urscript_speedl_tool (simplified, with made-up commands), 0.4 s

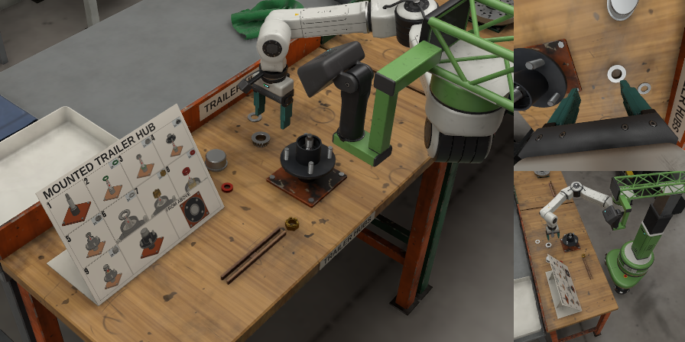R 45 1162 1474, 1 100 -1, -75 1 66, 74. Base. Camera 1280, 0 68 74, 100 0 0

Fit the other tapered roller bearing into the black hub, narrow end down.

speedl(in_tool([-0.016, 0.097, 0.127, 0.00, 0.00, 0.00]), a=5)
rq_move(55)
set_base([0.000, 0.000, 0.000])
